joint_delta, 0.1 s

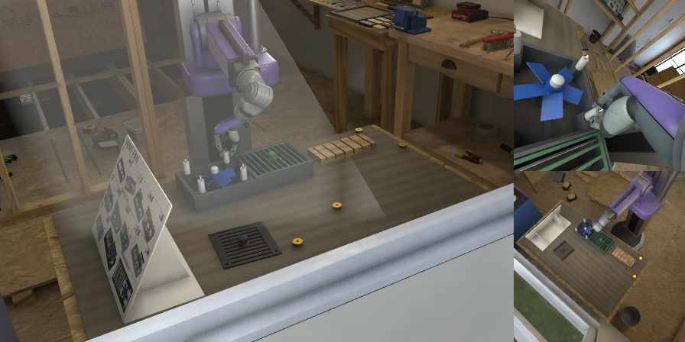R joints -2 81 35 -33 -104 120, 506 -89 94, -6 -2 -100, -50 -87 4, 10, tips 15 35 122, 24 62 123, 6 58 123, -8 29 64, -17 31 56. Torso joints 691. Base. Camera 2050 -363 870, -85 20 -48, 27 96 -7

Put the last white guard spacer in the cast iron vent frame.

R500501500500499499490t500501499m500500499r500500499l501500501
